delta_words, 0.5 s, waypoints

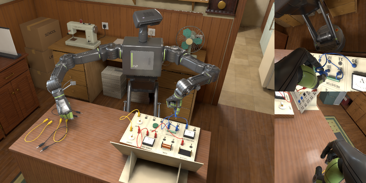R -386 914 1018, 13 97 19, 42 12 -90, 12, tips 17 28 106, 17 67 107, 6 43 74, -10 41 66, -21 39 60. L 246 880 1028, 5 95 -29, 34 -29 -89, 0, tips 15 -35 124, 16 -56 126, 7 -45 63, -10 -42 56, -22 -42 51. Base. Camera 1827, 1 58 82, 100 -1 0

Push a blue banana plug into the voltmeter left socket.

R left 145 up 2 near 5 tipnear 8 cw 3 tipleft 6 close 1t500499500i500500500m500500500r500500500l500500500 L right 76 down 7 near 8 tipaway 8 ccw 37 tipleft 5 close 1t502478491i505524488m500500500r500500500l501501501 B500500500
